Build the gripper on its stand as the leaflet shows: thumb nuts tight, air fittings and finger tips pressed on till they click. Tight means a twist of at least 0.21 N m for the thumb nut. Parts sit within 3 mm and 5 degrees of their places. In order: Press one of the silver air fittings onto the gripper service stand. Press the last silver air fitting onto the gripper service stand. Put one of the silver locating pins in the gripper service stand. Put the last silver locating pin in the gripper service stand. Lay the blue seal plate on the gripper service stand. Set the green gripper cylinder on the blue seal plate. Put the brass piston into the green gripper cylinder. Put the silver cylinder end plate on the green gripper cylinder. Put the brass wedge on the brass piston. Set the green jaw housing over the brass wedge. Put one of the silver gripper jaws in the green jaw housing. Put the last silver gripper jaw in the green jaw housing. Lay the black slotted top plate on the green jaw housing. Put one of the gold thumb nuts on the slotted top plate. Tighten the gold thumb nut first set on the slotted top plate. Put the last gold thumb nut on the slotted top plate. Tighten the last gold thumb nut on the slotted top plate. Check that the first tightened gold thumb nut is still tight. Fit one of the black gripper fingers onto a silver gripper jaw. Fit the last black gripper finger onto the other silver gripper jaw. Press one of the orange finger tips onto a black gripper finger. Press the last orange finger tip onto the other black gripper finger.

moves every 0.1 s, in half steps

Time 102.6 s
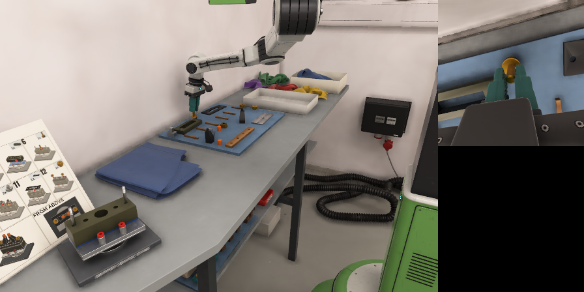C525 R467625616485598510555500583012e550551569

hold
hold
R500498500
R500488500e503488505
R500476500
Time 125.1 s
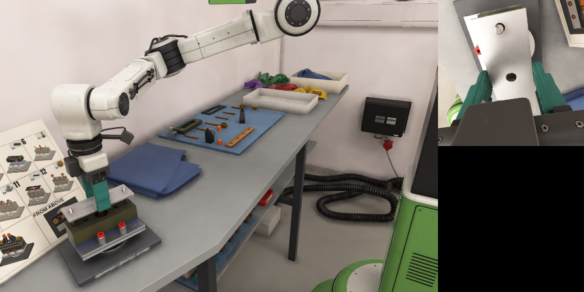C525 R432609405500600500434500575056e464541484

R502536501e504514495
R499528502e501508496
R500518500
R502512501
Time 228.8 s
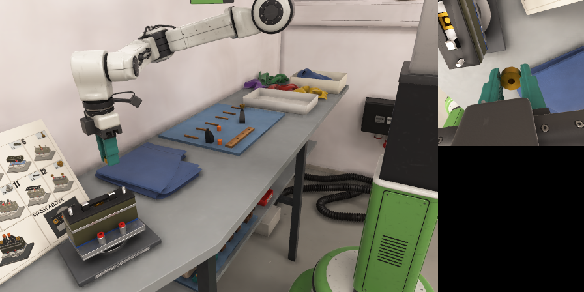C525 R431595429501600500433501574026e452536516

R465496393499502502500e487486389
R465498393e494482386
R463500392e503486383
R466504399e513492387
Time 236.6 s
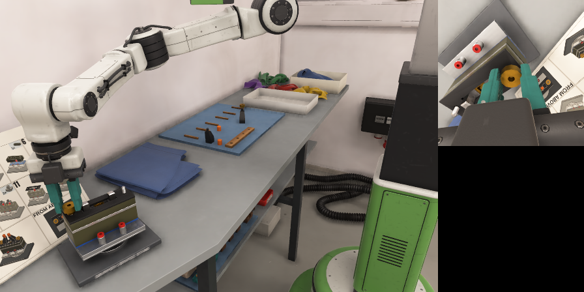C525 R420604394500600500401500487027e455533473

R498498499500604500500
R498498499500604500500
R498498499500604500500e501506496
R498498499500604500500
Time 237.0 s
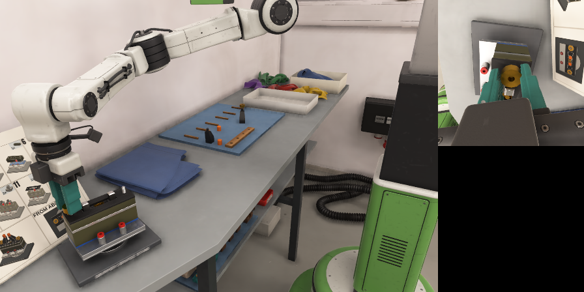C525 R420604394500600500420500560027e455535473

R498498499500604500500
R498498499500604500500e502510499
R498498499500604500500
R498498499500604500500
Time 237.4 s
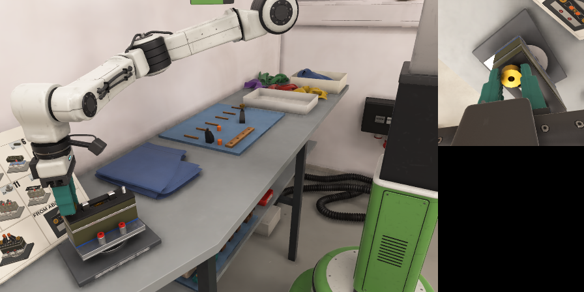C525 R420604394501600500483500599027e456537473

R498498499502606501500e506510500
R498498499502606501500
R498498499500604500500e504510501
R498498499499604502500
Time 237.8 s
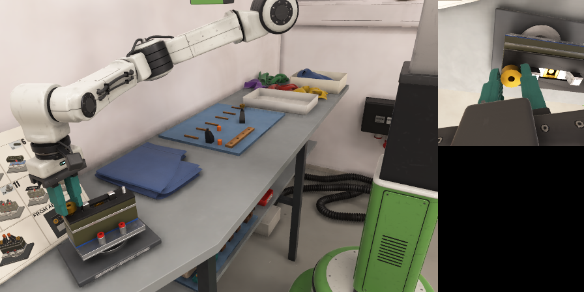C525 R420604394501600500557500582027e457540472

R498498499501604502500
R498498499500604500500e505512497
R498498499500598500500
R498498499499562502500
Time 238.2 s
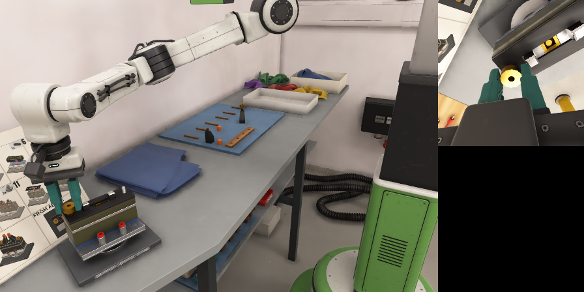C525 R420604394501600500598499521027e458543472

hold
R498500499500504500500
hold
hold
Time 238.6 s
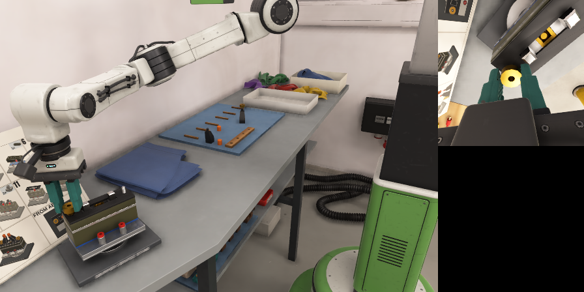C525 R420604394501600500599499511027e458544471

R500500500499498502514
R500500500499498502506
hold
hold
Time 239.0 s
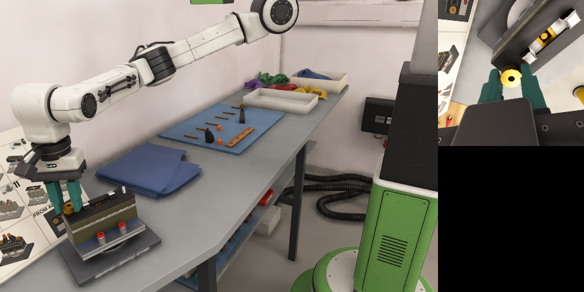C525 R420604394500600500599500511031e458544472

hold
hold
R500500500500492500500
R500498500500458500500
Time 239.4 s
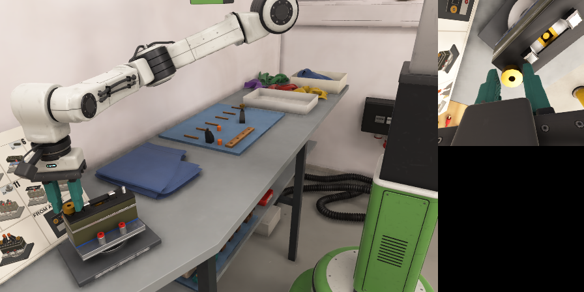C525 R420604394500600500599500513033e458544472

R500498500500420500500e493484502
R500498500500400500500
R500498500500396500500
R502500501500396500500e493482502
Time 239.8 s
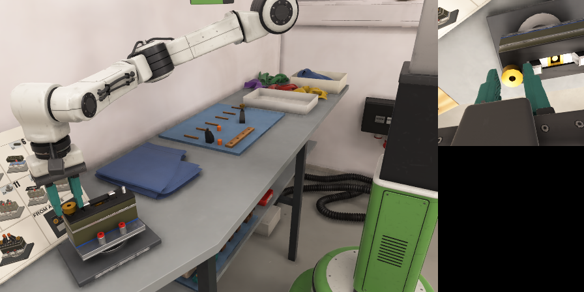C525 R420604394500600500570500572033e457541472

R500498500500396500500
R500498500500396500500
R500500500501396498500e498486501
R499500502501396498500
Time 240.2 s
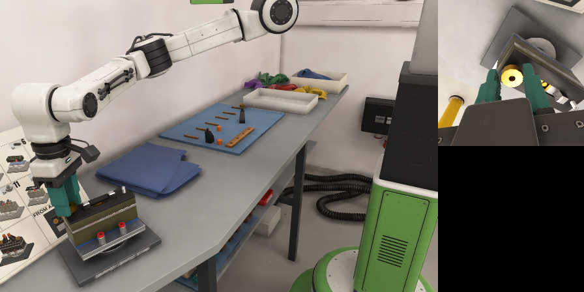C525 R420604394500600500500500600033e456538472

R500498500500396500500
R502500501500396500500e497488503
R500498500500396500500
R500498500500396500500
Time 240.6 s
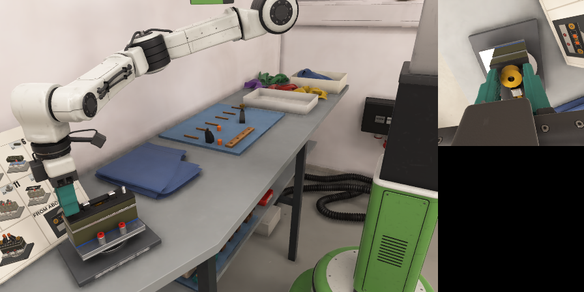C525 R420604394500600500431500572033e455535472

R500500500498396499500e496488501
R500498500498396499500
R500498500500396500500
R502500501500396500500e498490499
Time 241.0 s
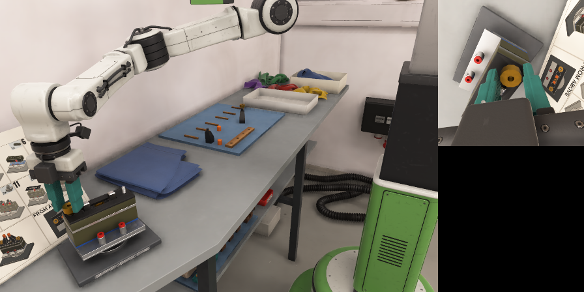C525 R420604394500600500400500503033e455534472

R500498500500396500500
R500498500500396500500
R502500501500396500500e498492499
R500500500500396500500
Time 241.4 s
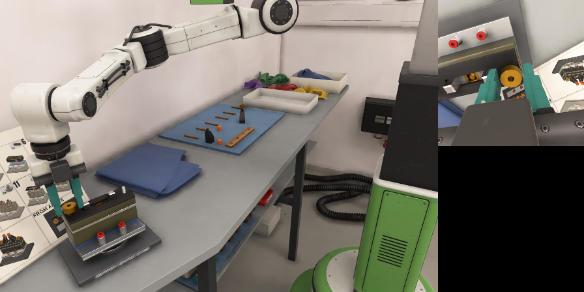C525 R420604394501600500426501433033e454532472

R500498500500396500500
R500500500500396500500e500492500
R500500500498396499500
R500498500498396499500
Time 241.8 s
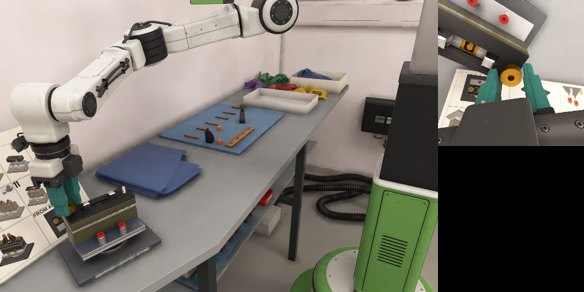C525 R420604394501600500493500400033e454530472

R500498500500396500500e499490502
R500498500499396502500
R500498500500402500500
R502500501500438500500
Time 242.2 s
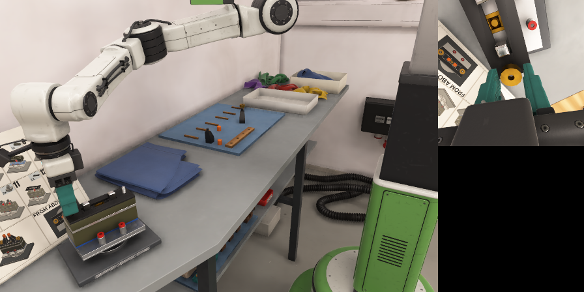C525 R420603394500600500563500423033e454529472

hold
hold
R499500502500500500467
hold
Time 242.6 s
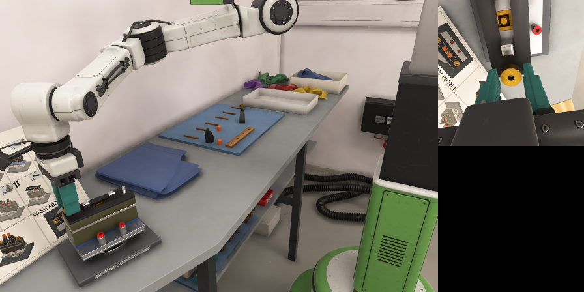C525 R420604394500600500571500429033e454529472

R500500500
hold
hold
hold
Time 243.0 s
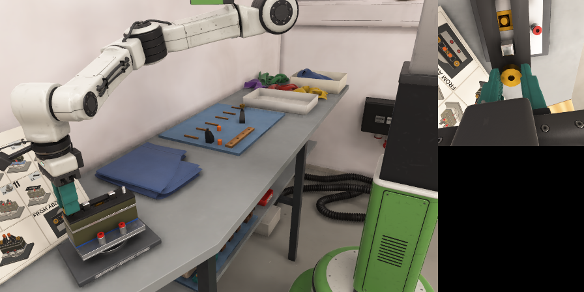C525 R420604394500600500571500429027e454529472

R500500500500508500500
R500500500500544500500e500496500
R500500500500582500500
R500500500500600500500
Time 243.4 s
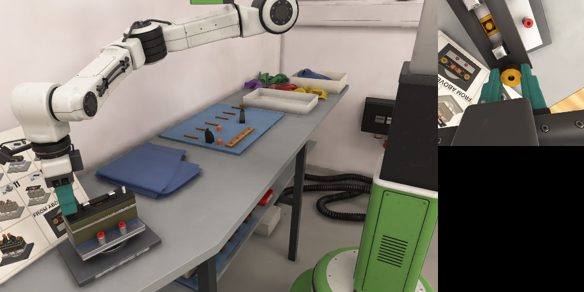C525 R420604394500600500537500407027e454529472

R500500500500602500500e501506498
R500500500500604500500
R500500500500604500500e500502500
R500500500500604500500
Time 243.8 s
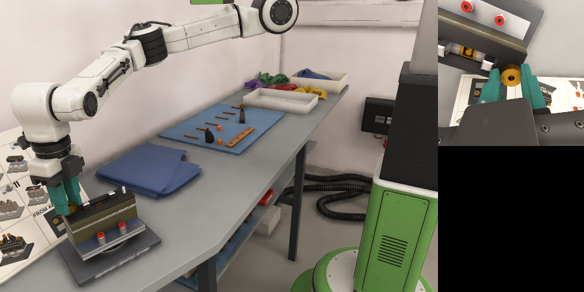C525 R420604394500600500463500407027e454531472

R500500500500604500500
R500500500500604500500e501506498
R500500500500604500500
R500500500500604500500e501504498
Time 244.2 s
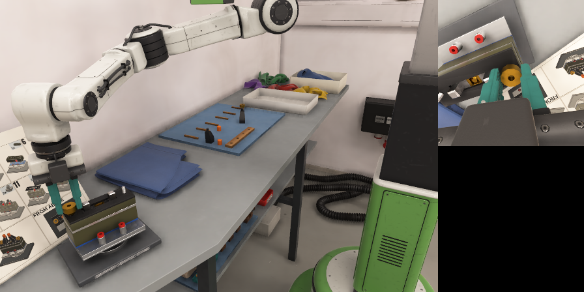C525 R420604394500600500409500459027e454532473

R500500500500604500500
R500500500500604500500
R498500499500606500500e501508496
R498500499500606500500
